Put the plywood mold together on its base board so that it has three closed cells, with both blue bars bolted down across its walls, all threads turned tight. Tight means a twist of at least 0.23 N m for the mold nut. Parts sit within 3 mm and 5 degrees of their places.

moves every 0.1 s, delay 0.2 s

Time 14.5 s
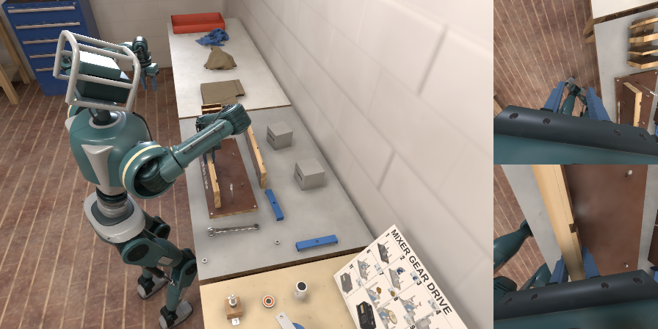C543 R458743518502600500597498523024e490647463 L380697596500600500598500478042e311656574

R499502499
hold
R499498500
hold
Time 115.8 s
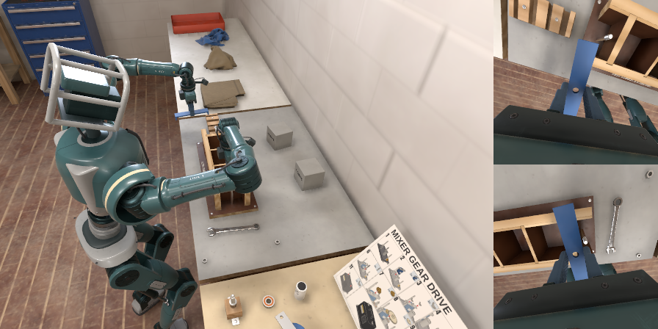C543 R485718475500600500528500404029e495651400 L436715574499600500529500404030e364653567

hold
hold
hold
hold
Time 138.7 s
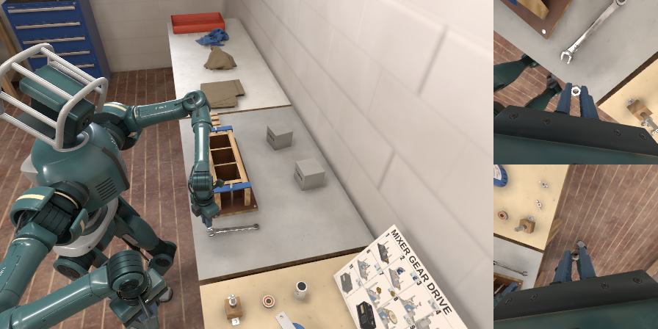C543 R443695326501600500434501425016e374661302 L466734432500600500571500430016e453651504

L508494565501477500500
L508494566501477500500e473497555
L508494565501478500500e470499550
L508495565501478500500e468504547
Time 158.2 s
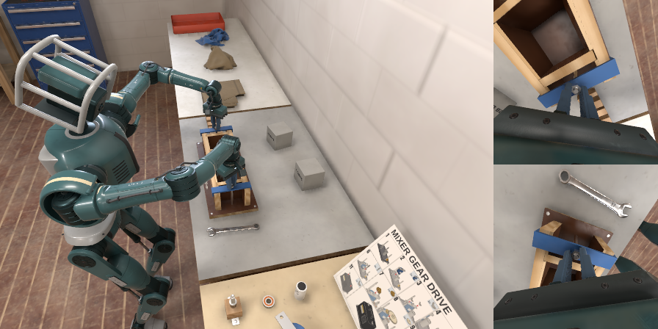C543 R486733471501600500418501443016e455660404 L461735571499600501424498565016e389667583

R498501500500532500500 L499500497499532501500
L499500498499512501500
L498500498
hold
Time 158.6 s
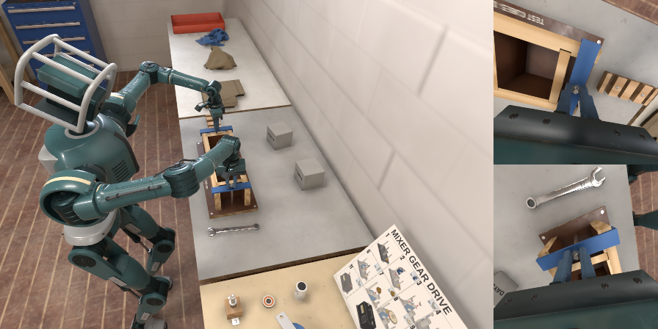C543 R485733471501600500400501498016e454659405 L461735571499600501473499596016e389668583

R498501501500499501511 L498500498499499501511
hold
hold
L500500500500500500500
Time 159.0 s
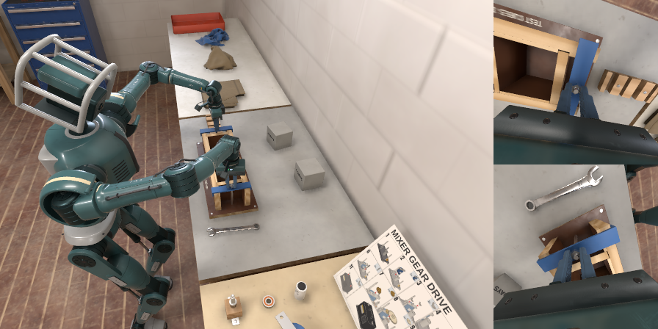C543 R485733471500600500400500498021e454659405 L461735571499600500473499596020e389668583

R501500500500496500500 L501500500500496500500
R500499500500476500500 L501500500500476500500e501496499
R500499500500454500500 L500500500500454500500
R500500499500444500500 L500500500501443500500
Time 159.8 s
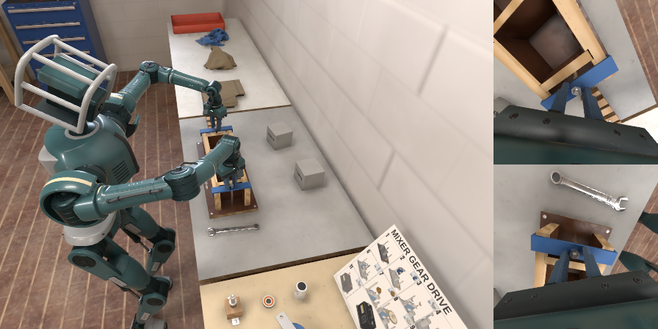C543 R485733471500600500439500421027e455663404 L461735570498600500408498540027e389667583

R501500500500441500500 L500500499501441499500
R500501500501442500500 L499501500500442500500
R500500500501442500500 L500500500500441500500
R500499500500441500500 L500500500501441500500e499498500
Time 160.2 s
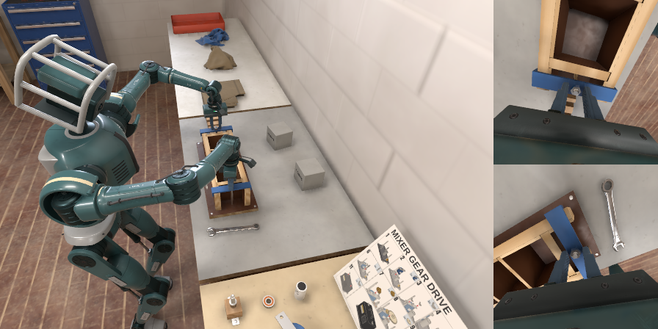C543 R485733471500600499521499402027e455665403 L460735570499600500411499455027e389667583

R500500500500441500500 L500500500501442500500
R500500500501442500500 L500500500500442500500
R500500500501442500500 L500500500500442500500
R500500500500441500500 L500500500501441500500e501497499
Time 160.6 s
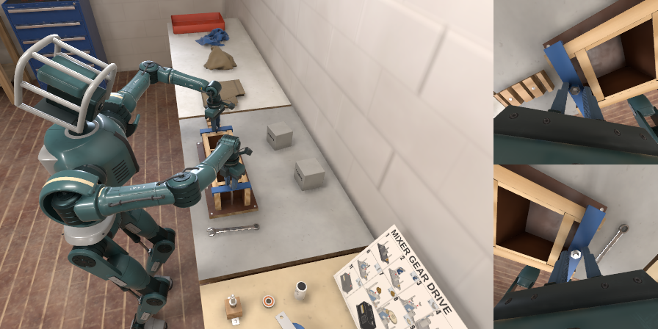C543 R485733471500600499589499454027e456667403 L460735570498600500477500403027e389667583

R500500500500441500500 L500500500501441500500
R500500500500442500500 L501499500500442499500
R500500500501442500500 L500500500500442499500
R500500500500441501500 L500500500501441500500
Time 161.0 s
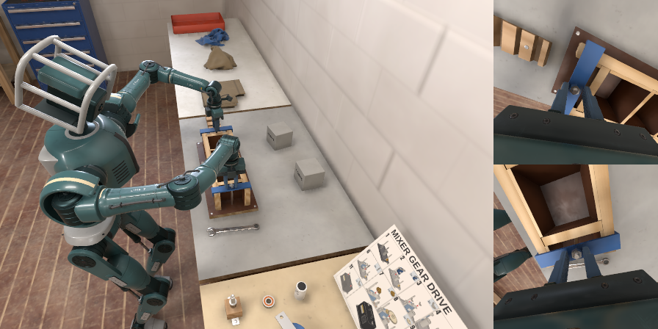C543 R485733471501600499593500538027e456669402 L461735570499600500560501420027e389667583

R500500500500442500500e500499501 L500500500500441500500e500498500
R500500500500441500500 L500500500500441500500
R500500500500441500500 L500500500500442500500
R501501500500442500500 L500500500500442500500
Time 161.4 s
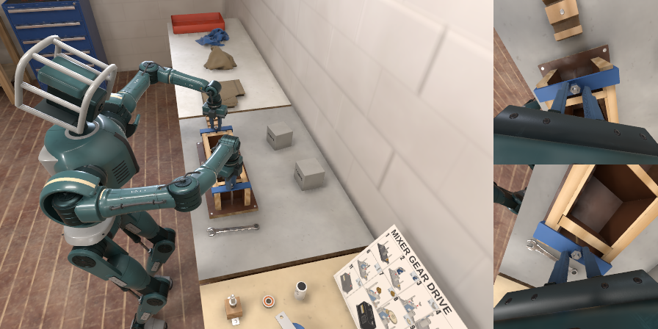C543 R485733471501600499531500595027e456669402 L461735570499600500600501495027e389667583

R501500500500446500473 L500500500500445500473e502498499
R500500500500466500500 L499501500500466500500
R500500500500487500500 L500499500500488500500
L499500500500498501500
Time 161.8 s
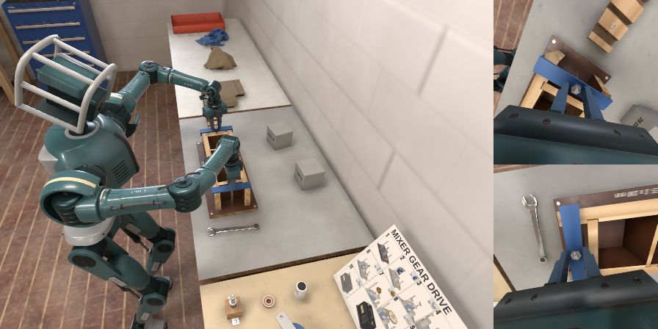C543 R485734471501600499453501588019e456670402 L460735570499600500573501568021e389666583

R500500500500504500500 L499500500500504501500
R500500500500525500500 L499500500500524500500
R500500500500546500500 L499500500500546500500
R500500500500556500500 L499500500500557501500
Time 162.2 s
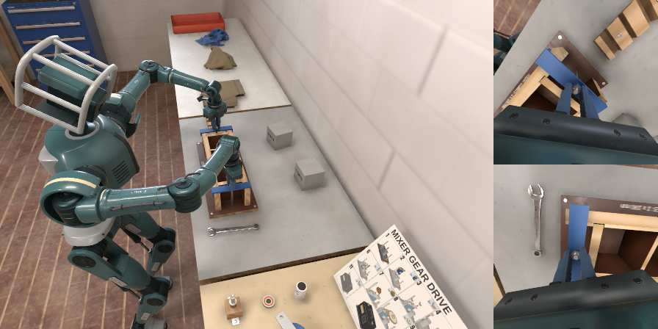C543 R485734471501600499454501589016e456670402 L461735570499600500574501567016e389666583

R500500500500558500500 L500500500500559501500
R500500500500559500500 L500500500500558500500e500499500
R500500500500559500500 L500500500500558500500
R499500499500559500500 L500500500500559500500
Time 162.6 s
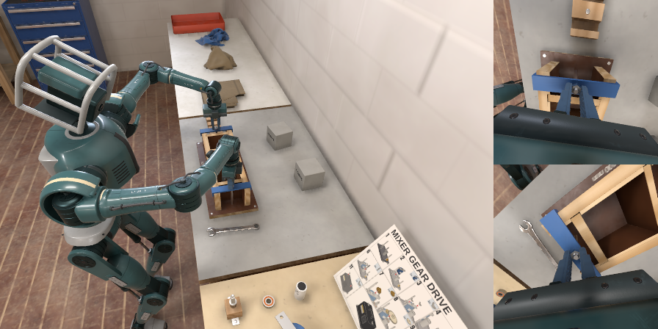C543 R485734471501600499534500594016e456670402 L460735570499600500600501491016e389667583

R499500499499558500500e500495502 L501500500499559500500
R499500499499558500500 L501500500499559501500
R499500499499559500500 L501500500500559500500
R499500499499559500500 L501500499500558500500
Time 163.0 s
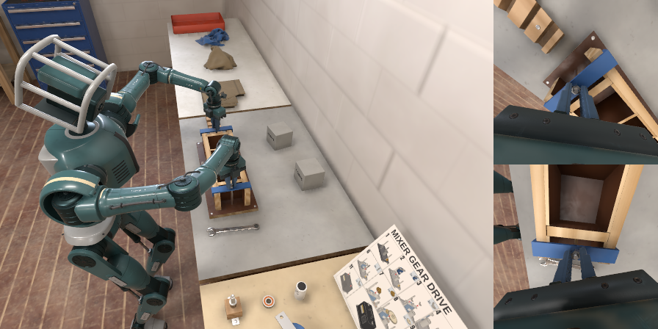C543 R485734471501600500594499534016e456668403 L460735570499600500557501418016e389667583

R499500499499558500500 L501500499500558500500e502498499
R498500499500558500500 L502500499499558500500
R498500499500558501500e499492500 L502500498499559500500
R498500499499559501500 L501500498499560500500
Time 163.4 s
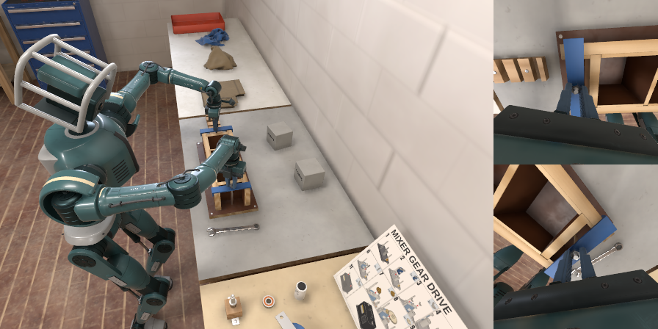C543 R485734471501600500587499451016e456667403 L460735571498600501475500403016e389667583

R498500499499558501500 L501500498499558500500
R498500499499558501500 L501500497499559500500e499498500
R498500499499558501500 L501500497498559500500
R498500500500558501500 L501500497498558500500
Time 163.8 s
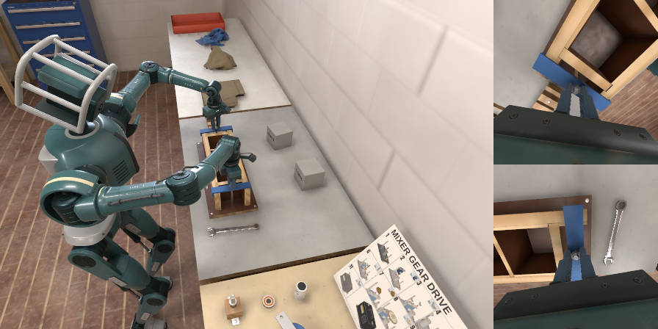C543 R486734471501600500517500402016e455664403 L460735571498600501409499458016e389667583

R498500500500558501500 L500500497499558501500
R498500500499558501500 L500500497499559501500
R498500500499558501500 L500500497499559501500e502497499
R498500500500558500500 L500500497499559501500
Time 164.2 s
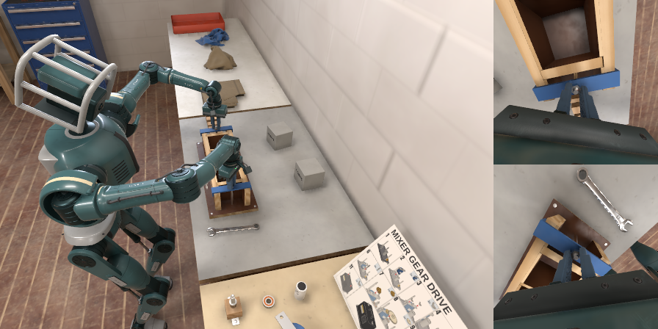C543 R486734471501600500436500423016e455662404 L461735571499600501409499542016e389668583

R498500500500554500500 L499500497499554501500
R498500500500534500500 L499500498499534501500
R498500500500513501500 L499500498499513501500
hold
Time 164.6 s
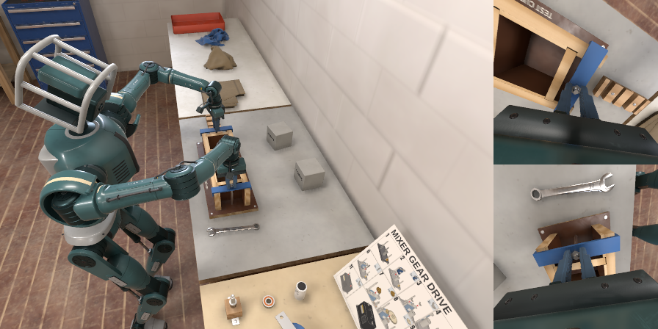C543 R485734471501600500400501493016e455660404 L461735571499600501467499594016e389667583

hold
R498500500500499500511 L499500498500500500511
hold
R499500500
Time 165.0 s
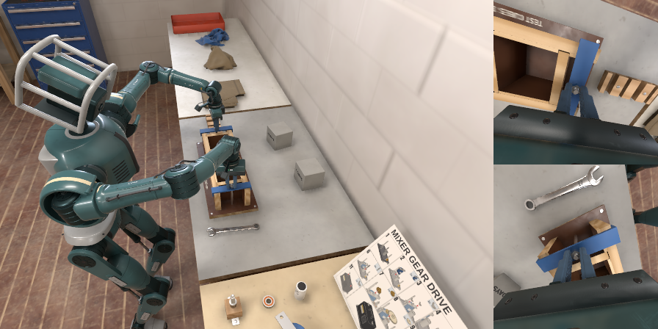C543 R485734471501600500400501498016e455660405 L461735571499600501472499596016e389667583

hold
R500500500500496501500 L500500500499496501500
R500500500500477500500 L500500500500476500500
R500500500500456500500 L500500500500455500500
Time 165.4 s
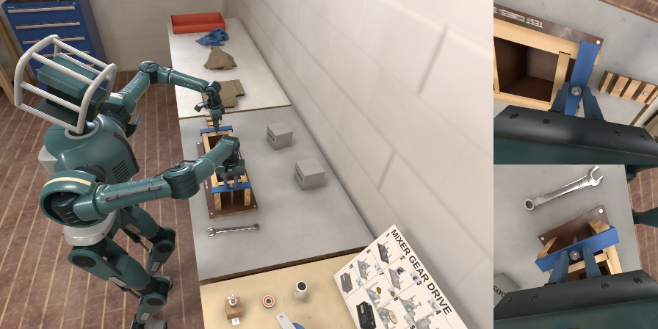C543 R485734471501600500400501497027e455660405 L460735570499600501472499596027e389667583

R500500500500446500500 L500500500500446500500e499499500
R501500500500445500500 L500501500500445500500
R501501500500444500500 L500500500500444500500
R500501500501444500500 L500500500500444500500e499499500
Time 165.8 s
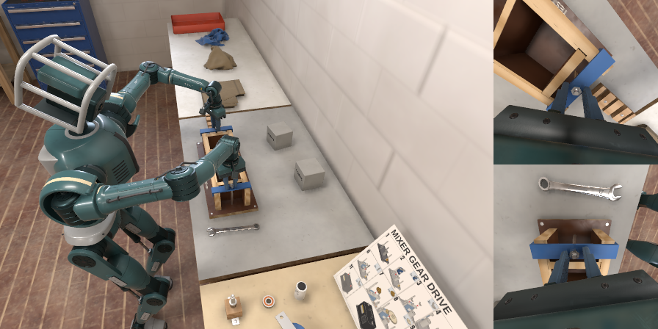C543 R485734471500600499422500437027e455662404 L461735570499600500420499559027e389667583

R500500500501444500500 L500500500501444500500
R500500500500443500500 L500500500501443500500
R500500500500444500500 L500501500500444500500
R500500501501444500500 L500501500500444499500e499499500
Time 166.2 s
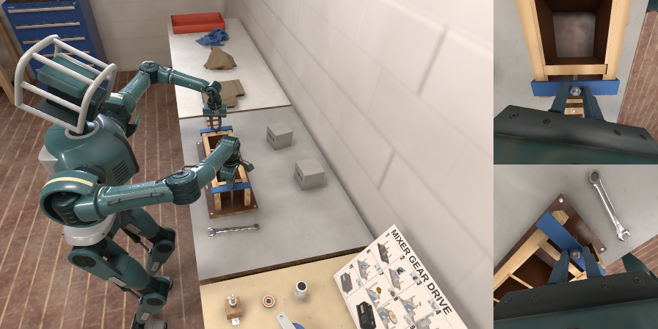C543 R485734471500600500494500400027e455665403 L461735570498600500402499480027e389667583

R500500500501444500500 L500500500500444500500
R500501499500444500500 L500499500500444500500
R500500500500444500500 L500501500501444500500
R500500500500444500500 L500501500501444500500e499498500
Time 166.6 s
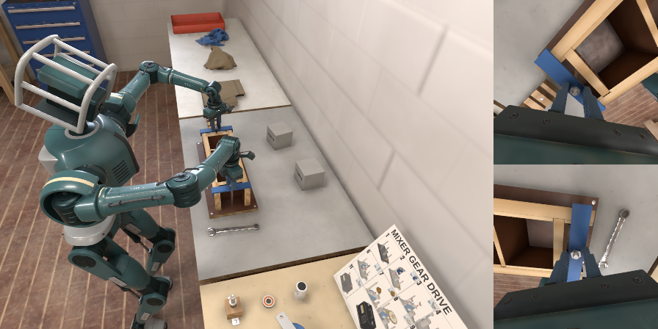C543 R485734471500600500570500429027e456667403 L461735570499600500449499414027e389667583

R500500500500444500500 L500500500500444500500
R500500500500444500500 L500500500500444500500
R500500500501443500500 L500501500500443500500
R500501500501443501500 L500500500501443500500e499499500
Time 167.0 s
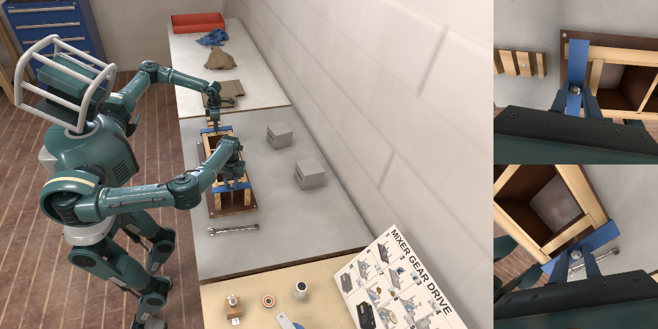C543 R485734471501600499600499504027e456668402 L461736570499600500529500404027e389667583

R500501500500444500500 L500500500501444500500
R501500501500448500473 L500500500501448500473
R500500500500467500500 L500500500500467500500
R500500500500487500500 L500500500500487500500
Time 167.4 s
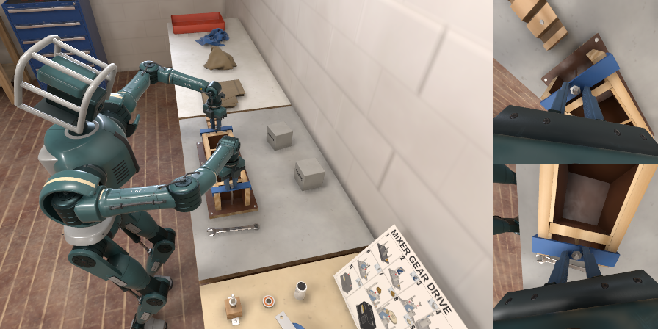C543 R485734471501600500564500577027e456670402 L461736570499600500590501457027e389667583

hold
R499500499500504500500 L501500500500504500500
R499500499500523500500 L501500500500523500500e499498500
R499500499500543500500 L501500500500543500500
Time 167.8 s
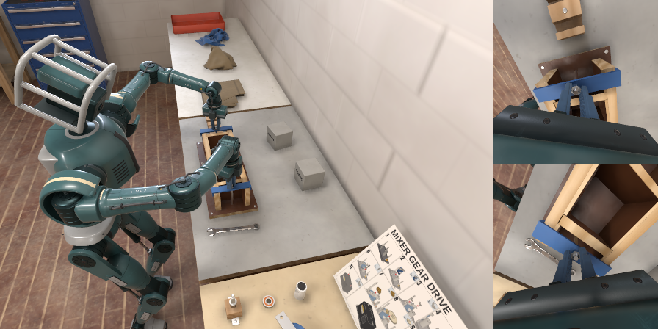C543 R485734471501600500548500588016e456670402 L460736570498600500597502476016e389667583

R499500499499553501500 L501500500500553500500
R499500499499555501500e499494502 L501500500499555500500e499498500
R499500499499556500500 L501500500499556500500
R499500499499555500500 L501500499500555500500
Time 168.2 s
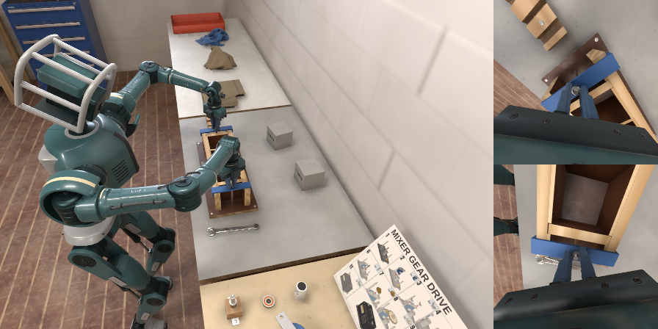C543 R485734471501600500590500544016e456669402 L460736570499600500565501424016e389667583

R499500499500556500500 L501500499500556500500
R499500499500555501500 L502500499499556500500
R498500499499555501500 L502500499499556500500e503498499
R498501499499555501500 L501500498499556500500
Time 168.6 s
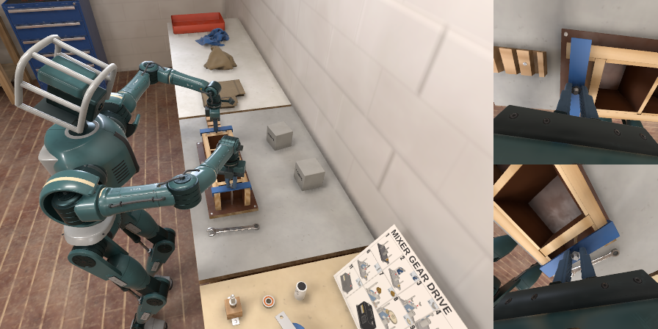C543 R485734471501600500594499465016e456667403 L460736571498600500490500401016e389667583

R498501499499556501500 L501500498499556500500
R498501499499555501500 L501501498499555500500
R498501499499555501500 L501501497499555500500
R498501499499556501500 L501501497499556500500e502498499
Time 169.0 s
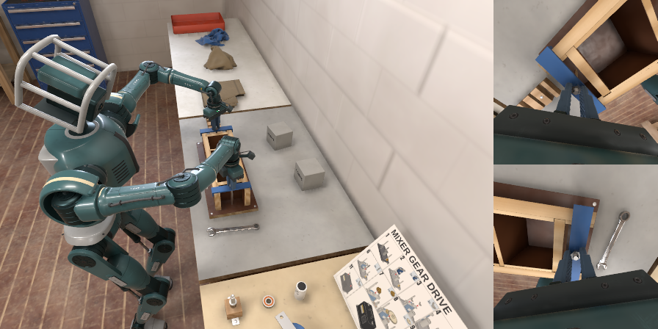C543 R486734471501600500539500408016e456666403 L460736571498600501421499439016e389667583

R498501500499556501500e499494504 L501501497499556500500
R498501500500556501500 L500501497499556501500
R498501500500555501500 L500501497499556501500
R498501500499555501500 L500501497499556501500
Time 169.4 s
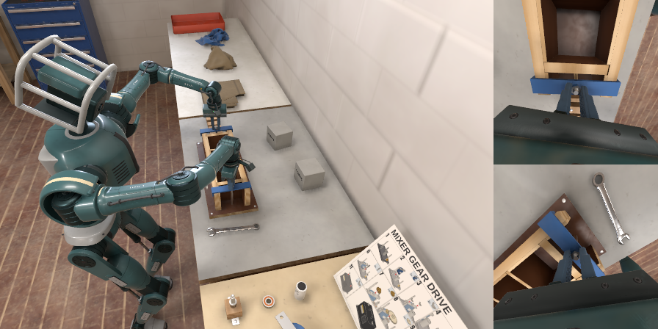C543 R486734471501600500460500408016e455664403 L460736571499600501401499515016e389667583

R498501500499555501500 L500501497499556501500
R498501500500553500500 L500501497499553501500
R498501500500535500500 L500501498499535501500
L500501498500515500500
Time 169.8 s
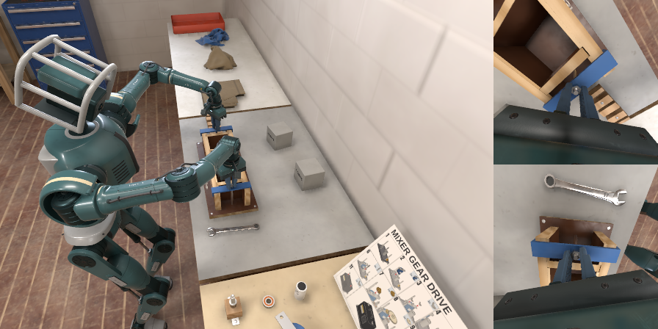C543 R485734471501600500407501464017e455661404 L461736571499600501441499581017e389667583

hold
hold
R498501499500502501510 L500501498500502500510
R498501499500502501509 L500501498500502500509
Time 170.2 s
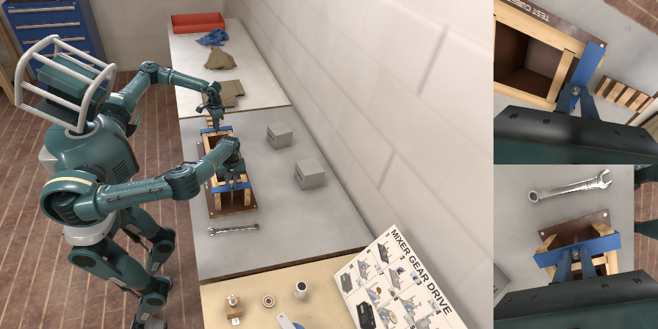C543 R485734471501600500401501483018e455661404 L461736571499600501458499591018e389668583

hold
L500501500
R501500499 L500499500
R501492499 L500492500
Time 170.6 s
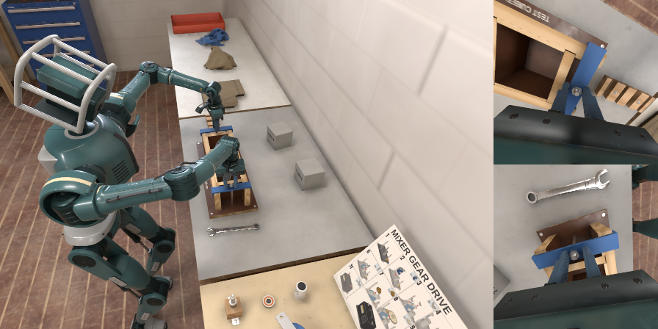C543 R485734471501600500401501484027e455661404 L460736570499600501459499591027e389668583

R501481500500500500513 L500481500500501500513
R500468500500500500500 L499468500
R498462499 L498460499e496492500
R495464499 L497462497e499490499
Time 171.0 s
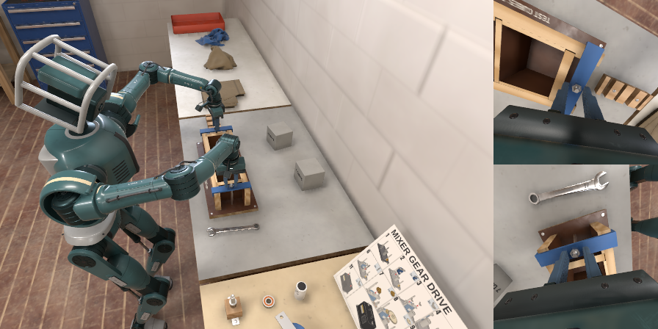C543 R485729471501600500401501484037e454657403 L460730570499600501460499592036e388667584

R493471499 L495469495
R492479499 L494478493
R489483498 L493483492
R482484497 L489484487
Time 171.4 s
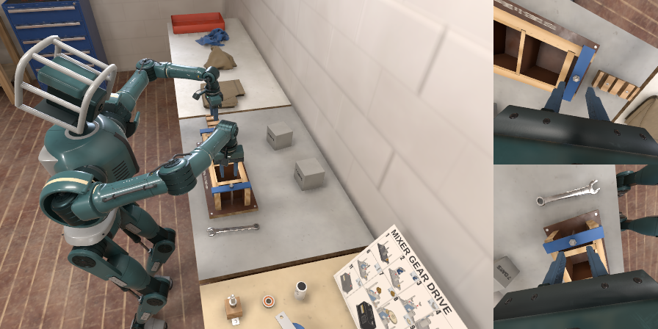C543 R483715471501600500401501485040e453650401 L459715569499600500461499592040e386664584

R476483496 L485484483
R476486496 L485486483
R481490497e496487493 L487490485
R489495498 L493494491
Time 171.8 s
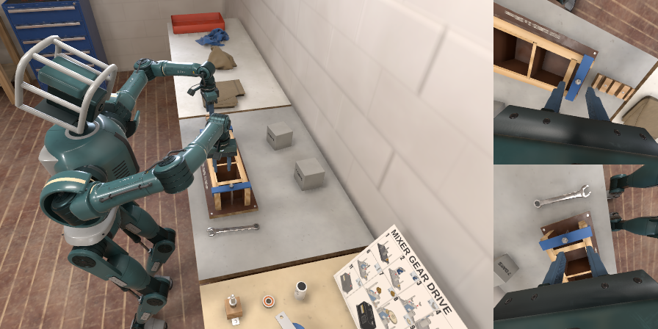C543 R474707469501600500401501485040e451645397 L454708563499600500460499592040e384664584

R496498499 L497498497
hold
hold
hold
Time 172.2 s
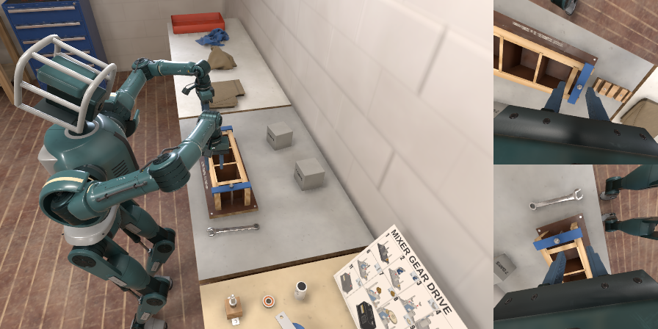C543 R470706468501600500401501485040e450642396 L451706559499600500460499592040e383664584

hold
R500500500
hold
hold
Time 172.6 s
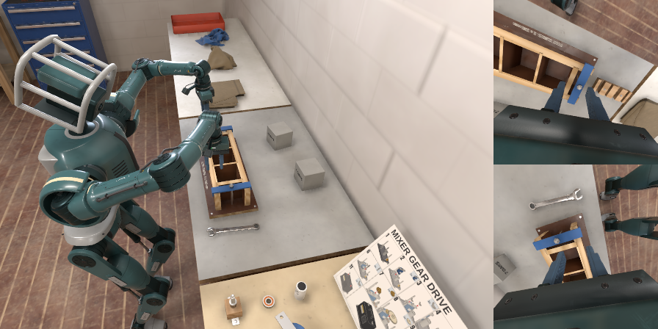C543 R470705468500600500401500485040e450642396 L451706559499600500460499592040e383664584

hold
hold
hold
hold
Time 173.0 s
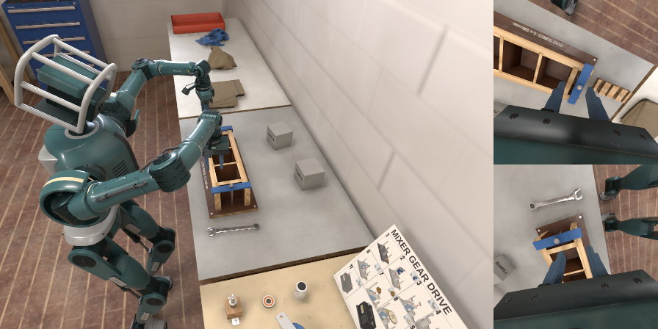C543 R470705468500600500401500485040e450642396 L451706559499600500460499592040e383664584

done
